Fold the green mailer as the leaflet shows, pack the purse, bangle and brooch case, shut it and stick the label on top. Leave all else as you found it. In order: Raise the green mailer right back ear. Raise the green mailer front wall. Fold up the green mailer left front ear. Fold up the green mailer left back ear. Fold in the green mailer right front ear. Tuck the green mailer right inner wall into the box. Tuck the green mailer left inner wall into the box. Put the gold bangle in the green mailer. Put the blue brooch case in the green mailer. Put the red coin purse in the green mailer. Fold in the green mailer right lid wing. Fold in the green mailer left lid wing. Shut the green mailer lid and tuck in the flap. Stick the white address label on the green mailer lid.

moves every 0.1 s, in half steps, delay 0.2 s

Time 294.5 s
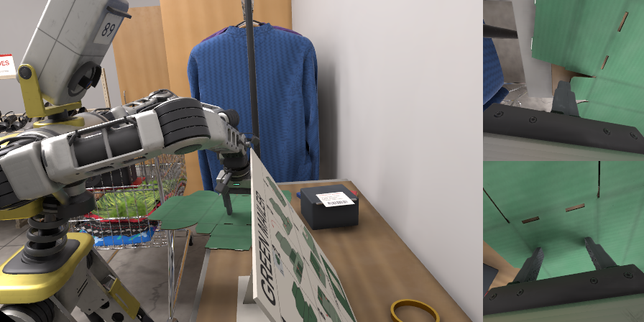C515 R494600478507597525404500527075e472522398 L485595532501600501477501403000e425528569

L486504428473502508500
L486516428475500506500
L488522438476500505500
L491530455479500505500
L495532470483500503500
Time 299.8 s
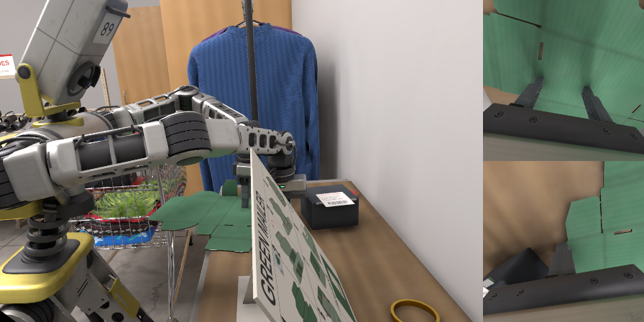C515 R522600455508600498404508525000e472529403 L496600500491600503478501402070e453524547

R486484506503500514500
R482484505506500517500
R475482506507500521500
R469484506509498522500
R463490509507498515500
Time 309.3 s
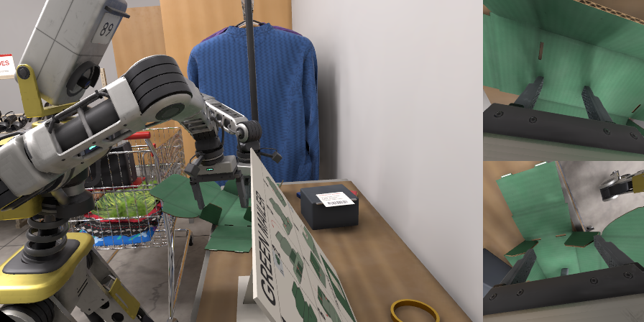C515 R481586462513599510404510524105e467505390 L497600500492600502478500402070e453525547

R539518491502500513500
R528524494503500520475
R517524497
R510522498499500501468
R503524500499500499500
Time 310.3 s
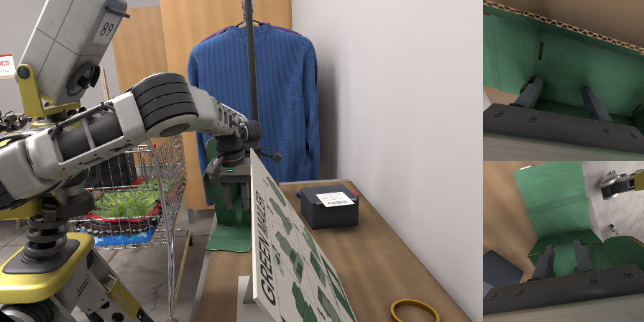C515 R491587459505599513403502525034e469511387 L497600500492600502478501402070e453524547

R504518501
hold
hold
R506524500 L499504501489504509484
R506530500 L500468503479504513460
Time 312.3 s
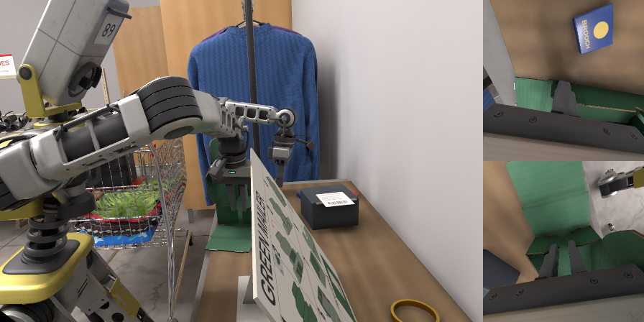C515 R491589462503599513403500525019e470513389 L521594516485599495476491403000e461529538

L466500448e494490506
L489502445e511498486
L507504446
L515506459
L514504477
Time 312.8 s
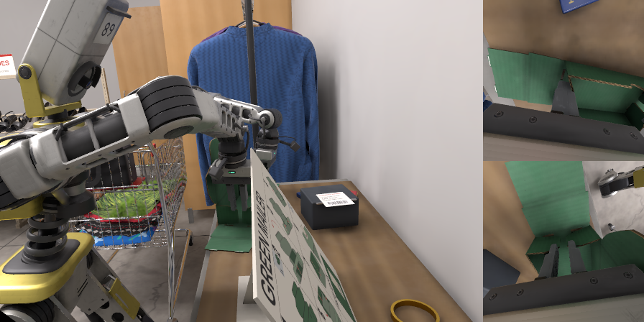C515 R491589462503599513403500525019e470513389 L509594507485599495476492403000e456525544

L510504493
hold
hold
hold
hold
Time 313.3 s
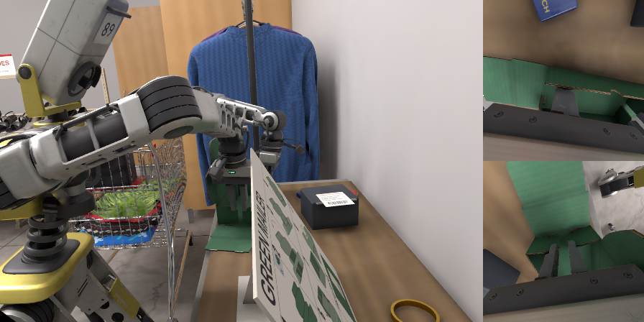C515 R491589462504599514403500525019e470513389 L511594501485599495476491403000e459525539

hold
L504504501
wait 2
R503528494 L492460514503500500500
R501530493 L482422533504500499500
R501530490 L488426564506500497500
R501530487 L500460592507502496500
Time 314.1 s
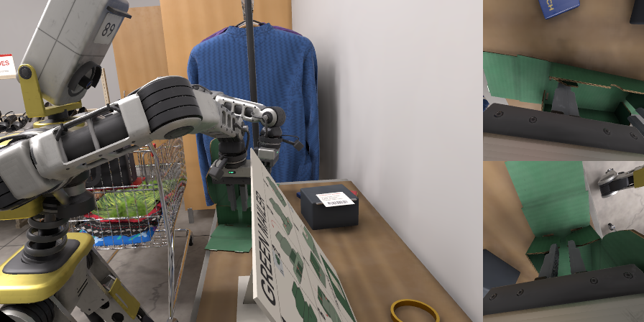C515 R491589462503599514403500525019e470513389 L510588503485599496476493403000e458524540

L509488609507502496500
L513502613510502496500
R501530487 L518510611510502496500
L516522604510502496500
L513554582510500496500e493518513
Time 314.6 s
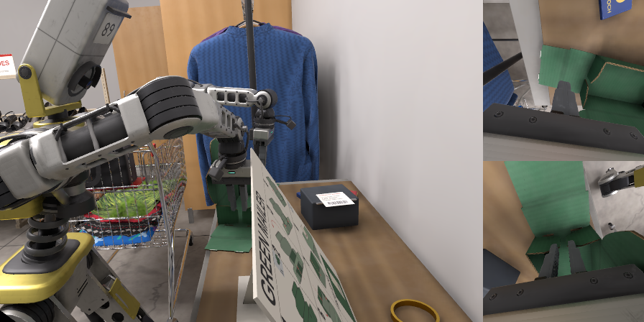C515 R491589462504599514403500525018e470513388 L511581529490599503474500403000e449520550

L511584555507500496500e497526509
L510584530506502497500
L506566514
L504542501
L501528496
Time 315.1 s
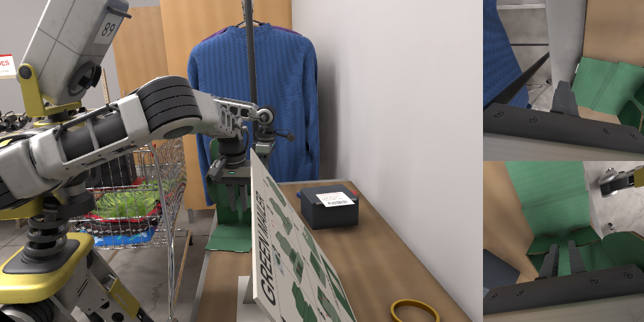C515 R491589462504599514403500525018e470513388 L513597545493599509474507404000e448526554

L500514486
L497504480
L500496486
L501490493
L503484494496498501500
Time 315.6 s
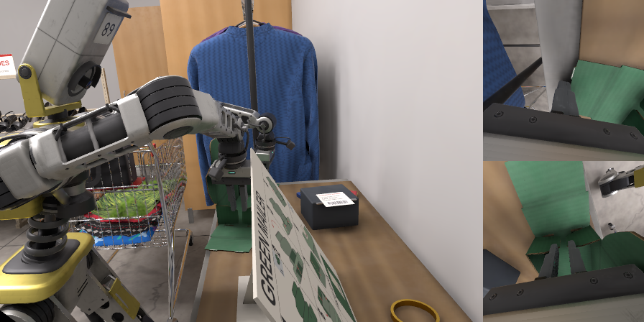C515 R491589462504599514403500525018e470513388 L513601543494599509474507404000e448529553

L501478493490498502500
L500470489485500505500
L498464482479500507500
L495464473476498508500
L495470468475498506500
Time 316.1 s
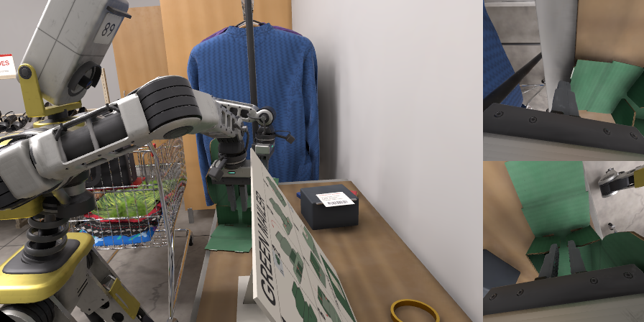C515 R491589462504599514403500525018e470513388 L512595542492600502474500403000e448527554

L495496468479498505500
L494518469483498506500
L487512473486500512500
L480490475488500516510
L475470474485498519508
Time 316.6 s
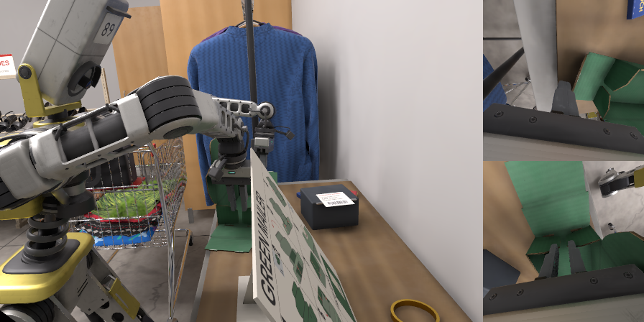C515 R491589462504599514403500525018e470513388 L510592535487598484477481405000e447528554

L471462469482496519528
L471466467481496520500
L470478465482496522529
L472496462482494522500
L474512461481494520514
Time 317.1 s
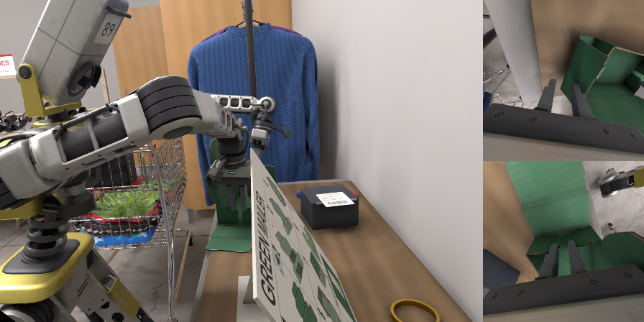C515 R491589462504599514403500525018e470513388 L503584528472591469484464408043e448528554

L475526457486496517500
L478530457492498514500
L488522472
L497512492
hold
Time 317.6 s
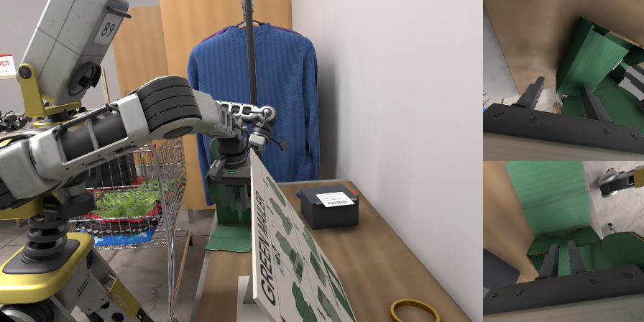C515 R491589462504599514403500525018e470513388 L496587517460581457494451413067e448532554

hold
hold
L497500483511502497488e503480497
L494498466523506494484
L494500463531512494500
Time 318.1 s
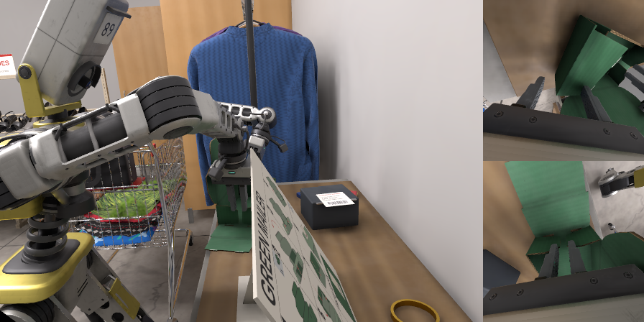C515 R491589462504599514403500525018e470513388 L496588517460581458494452413066e448532554

L497504472535512492496
L498510482537512491500
L500516489537514491497
L501524496535514492500
L503528500532512492492
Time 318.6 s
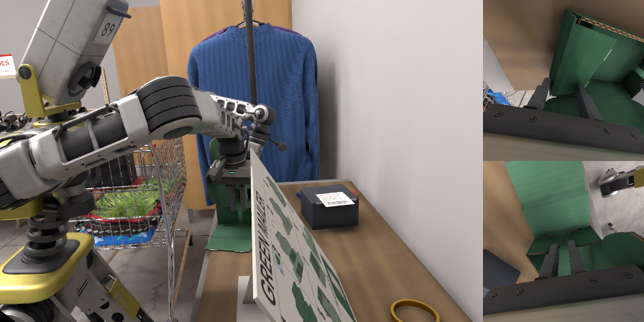C515 R491589462504599514403500525018e470513388 L494588509465593488482481404044e451525550

L504532504520506500500
L503536503509502508490
L503536508505500518500
L503532506503500525488
L506520508503500528500
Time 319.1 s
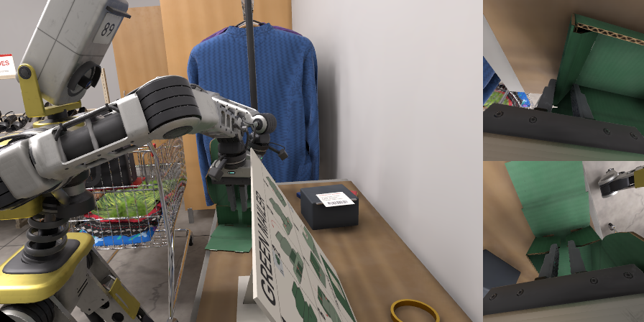C515 R491589462504599514403500525018e470513388 L494594511465593511475502403028e455523544

L506520511508500530490
L506518514509500528490
L506516514510502527490
L504514513510502524491
L503512508509500520492
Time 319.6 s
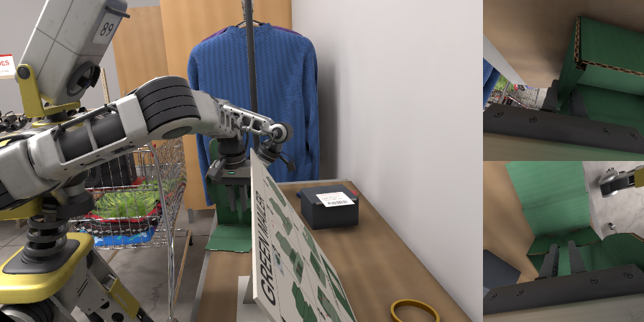C515 R491589462504599514403500525018e470513388 L494594512443581513475498403017e463529534

L503512503504500513500
hold
L503512503
L503512503500500503496
L503514503500500503504
L501522501
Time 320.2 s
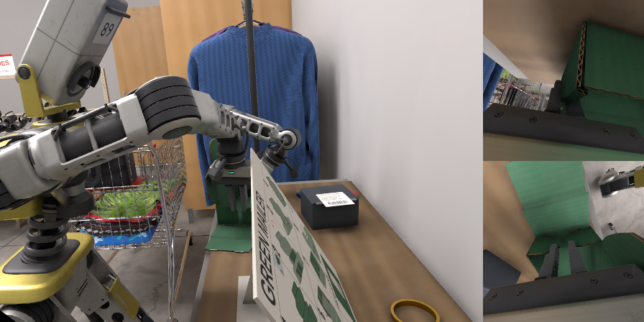C515 R491589462504599514403500525018e470513388 L495594513435574517475500403009e466533527

L499532501500500506508
L497538503502500510500
L494530503502500513500
L494526503502500513500
L493528504502500513500
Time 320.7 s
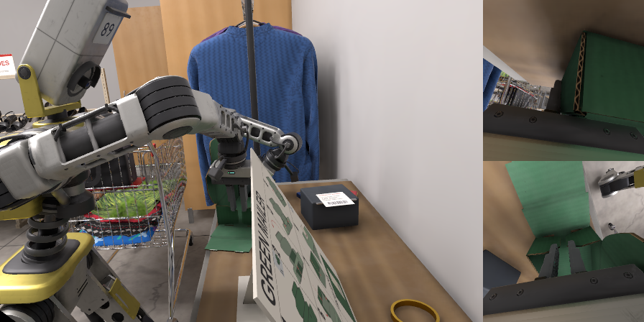C515 R491589462504599514403500525018e470513388 L494597513433572518475501403010e467535525

hold
hold
hold
hold
hold
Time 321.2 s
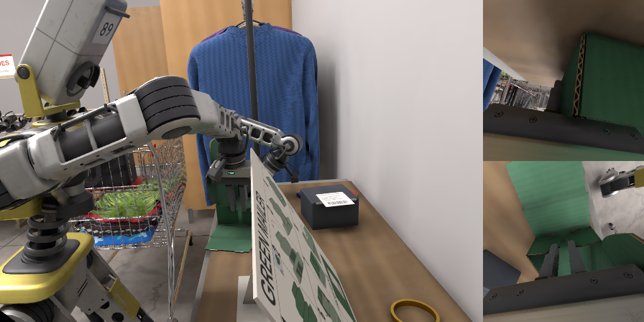C515 R491589462504599514403501525018e470513388 L494597513432571518475501403010e467536524

R507500487494492503500 L496528501500500508500
R511472480494482503500 L499528501500500506500e504510490
R514454471496462501500
R508452460496440501494 L497526503
R496472446496430504500e493496452
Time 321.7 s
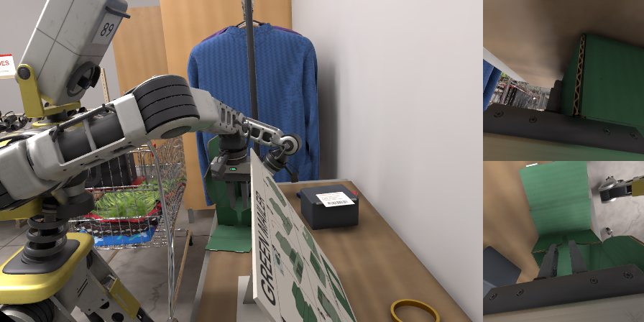C515 R492585459502599512401500516021e470513386 L495597513434573518475501403010e467535525

R486496437496430504495
R483508431496430501500
R483512431496428501500
R483514431496428504500e489512448
R483518434496428504490e488510452
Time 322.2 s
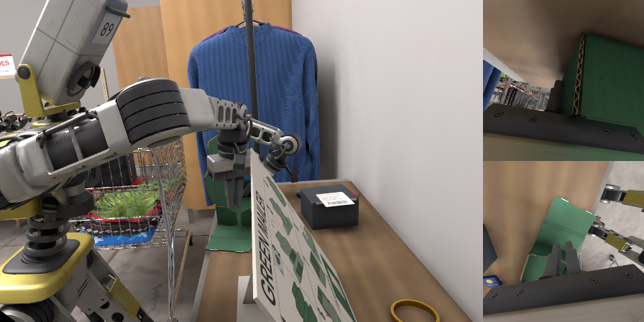C515 R488580442494600507411498454010e468513373 L495598513434573518475501403010e467535525

R485530444496430504500e492518462
R486548454494430503500e498526473
R491564469496436501500e504532487
R495570485497446503500e508534500
R497560494499468501500
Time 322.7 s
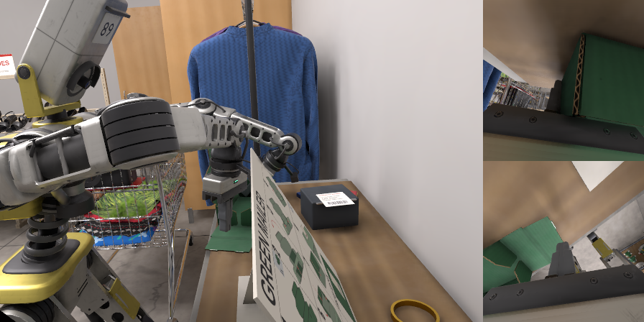C515 R483588427490599498457494410000e466518362 L495598513434573518475501403010e467535525

R500546497
R503532503
R504524507
R507514515
R509506520
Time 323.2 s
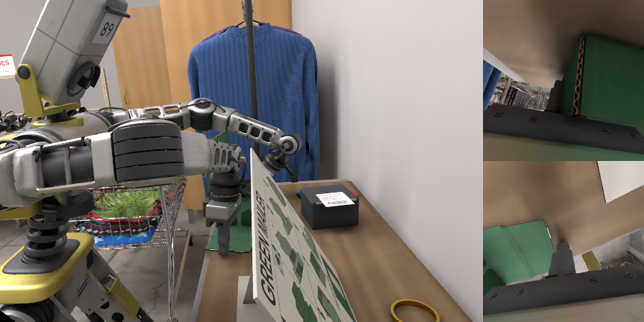C515 R482600426490599496476494403000e467525362 L495598513434573518475501403010e467535525

R509502520
R507496513
R507488510506500500500
R506478511510500498500
R509468517517502497500
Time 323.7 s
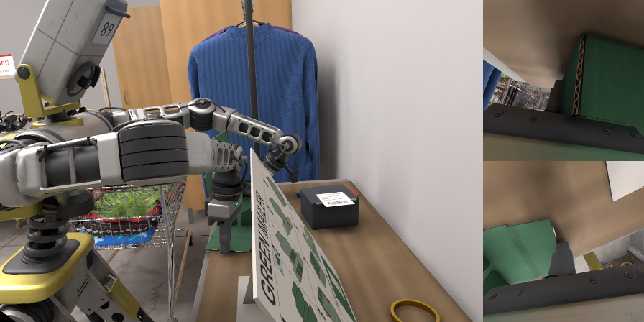C515 R482600428490599495475493403000e469525365 L495598513434573518475501403010e467535525

R510462524524502495500e485486472
R512462531525502494500
R515470536525502494500
R515494536521502495500
R512518534517502497500
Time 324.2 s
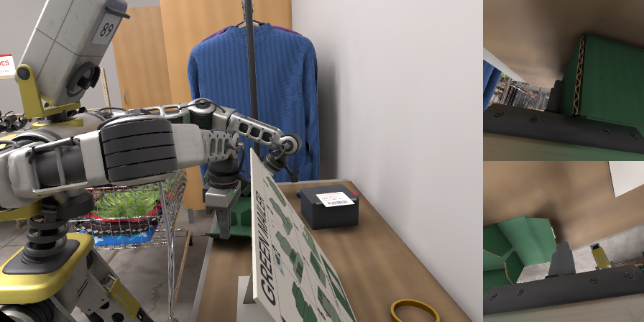C515 R483591431494599511474509404000e466523359 L495598513434573518474501403010e467535525

R503516534517502503500
R495490534519502507510
R492468537521502509508
R492460543524504509518
R492466545527504509500
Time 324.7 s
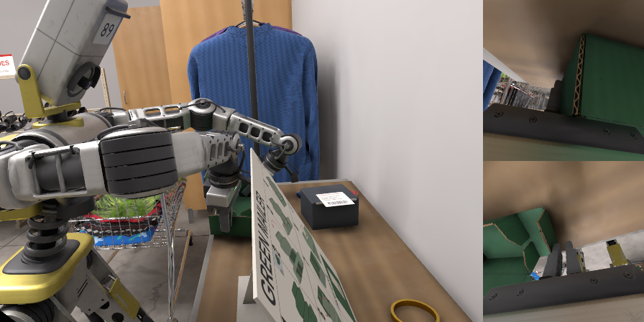C515 R483590439494596527473524407010e465526357 L495598513434573518474501403010e467535525

R491480547527504509532e498510493
R494498550527506509500e503522500
R498512551524506509514e507534507
R500524552519504510500e512538517
R502530549514502508500e513530524
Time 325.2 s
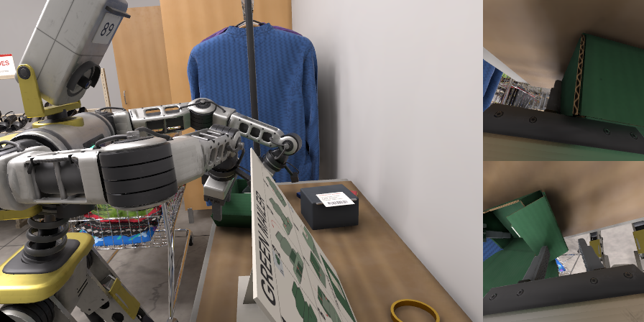C515 R481583451489586550466544417065e465529356 L495598513434573519473501404010e467534525

R502524532
hold
R503506503499500501500
hold
R504504504497500503488
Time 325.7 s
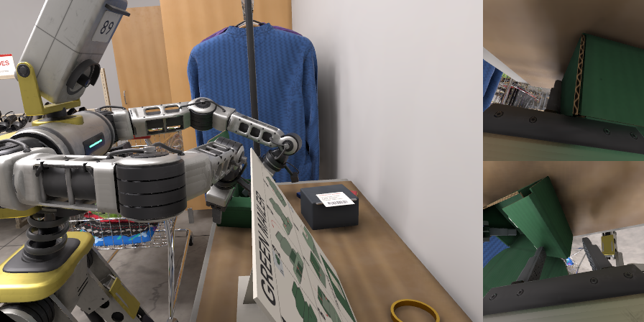C515 R480587459486581557462549422066e467535359 L495598513434573519473501404010e467534525

R505502521489496503500
R506500537477494506486
R506502539469492509500
R509504531465488511495
R509510520463486509500
R506516511463488509497
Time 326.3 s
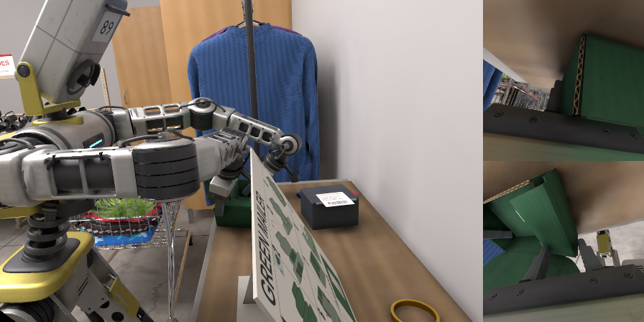C515 R481587465481587545464536414051e472532371 L495598513434573519473501404010e467534525

R504526504463488509500
R506532503469488509492
R504536499482492510500e498510545
R506540500497498509490
R504538496507500515489
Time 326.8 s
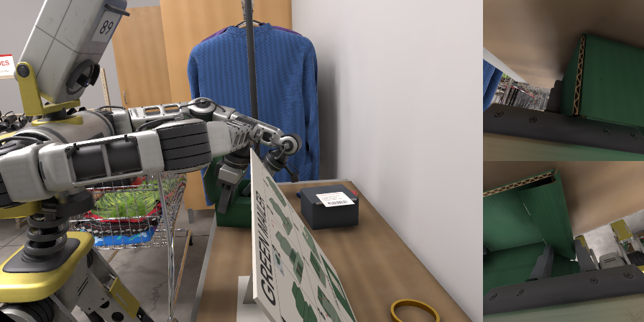C515 R481590466469594511473502404037e473530394 L495598513434573519474501404010e467534524

R504536499510500524490
R503524494509500528490
R503518494509500528490
R501512496509500528491
R501508496508500527492
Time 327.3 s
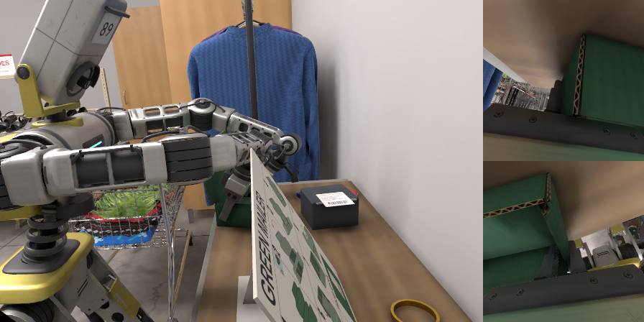C515 R481595464453588512474500403019e474537395 L495598513434573519474501404010e467535525

R501504499508500524500
R501502501506500520500
R501500501503500514500
hold
hold
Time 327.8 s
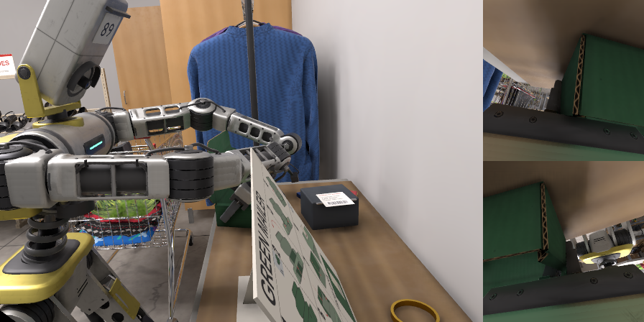C515 R480595463436575518473501404010e473544396 L495598513434573519474501404010e467534525

R501504501500500503496
hold
R503502503501500501500
hold
hold
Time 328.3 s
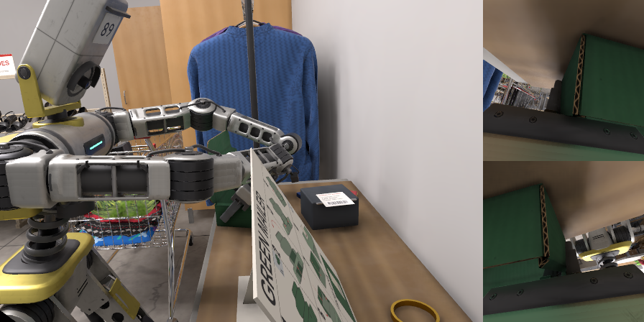C515 R480595463434573518473500404008e473544397 L495598513434573519473501404010e467534525

hold
R503514503501500501504
R500524503501500504509
R499528504503500508500
R497528503503500511500
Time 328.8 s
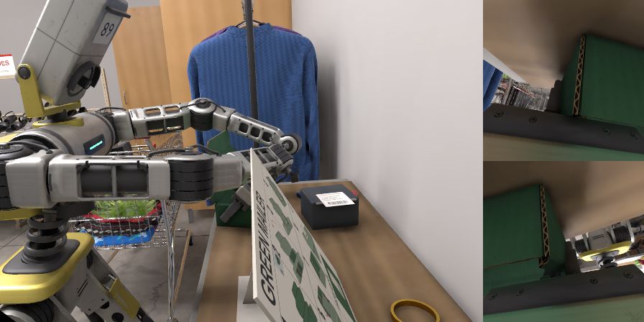C515 R480595463435573518473500404008e473545397 L495598513434573519473501404010e467534525

R496528504503500511500
R496530504502502513500
R496528504503502511507e497516506
hold
R496528504502502510500
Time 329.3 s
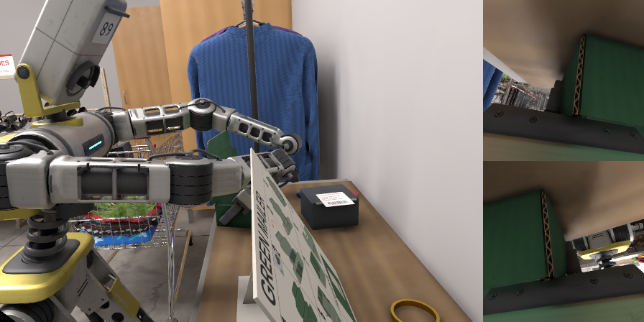C515 R480597463432571518474500403010e473547399 L495598513434573519473501404010e467535524

hold
hold
hold
R501514501499502501511 L496510501499498507511
R507498501497502492514 L499494501497500500515
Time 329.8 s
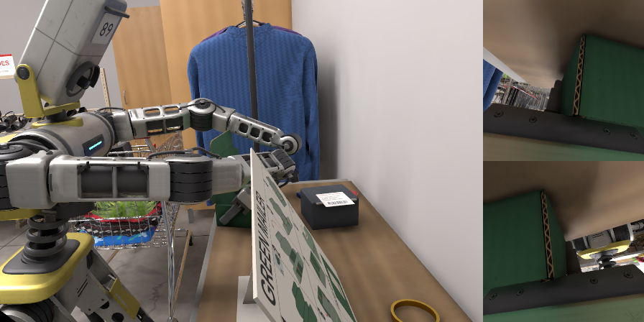C515 R480597463431570519474500403010e473546399 L495598513434573519473501404010e467535524

R516472498495502482500 L507468498494500489500
R521446495494502475500 L514442494491498478500
R525428491494500469500 L524426492491498469500
R528420491491500469500e498424490 L530420492491500466500
R520406494494500480500e494424497 L523412494491500469500
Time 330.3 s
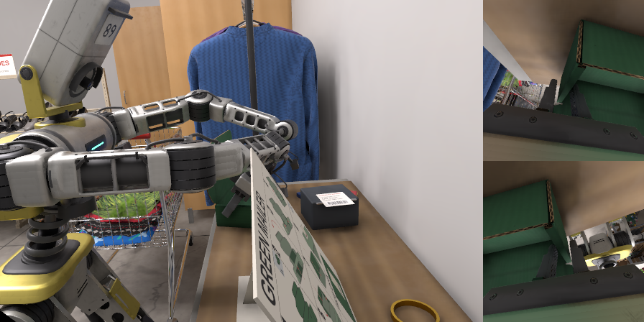C515 R483589463444582516473500404024e474539395 L497589513445582515474500404025e464528530

R507392498e490436502 L511406497491500472500
R501386499e489444509 L506404497491500472500
R500394500e488450513 L504402499492500473500
R499434501 L499402499492500473500
R500478500 L490404496492500473500
